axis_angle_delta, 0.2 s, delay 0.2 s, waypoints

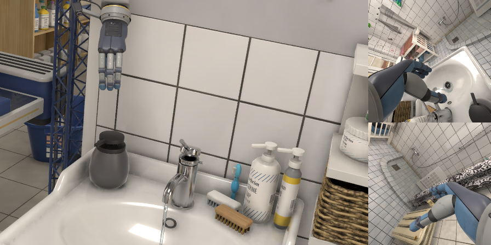R 627 74 1166, 0 0 -100, 100 0 0, 81, tips 13 -10 103, 18 89 104, 3 90 105, -11 90 102. L 300 575 1161, -4 4 -100, -92 -39 2, 65, tips 13 0 105, 18 -77 106, 3 -78 105, -10 -77 102. Camera 1234 1017 1487, -90 -25 -37, -32 94 13

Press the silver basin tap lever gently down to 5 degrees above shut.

left position: -3.1 6.5 -3.3; rotation: 0.16 0.03 0.99 25.1; gripper: 5.8; thumb: 0.0 -0.3 0.0; index: 0.0 0.2 0.0; middle: 0.0 0.3 0.0; ring: 0.0 0.0 0.0
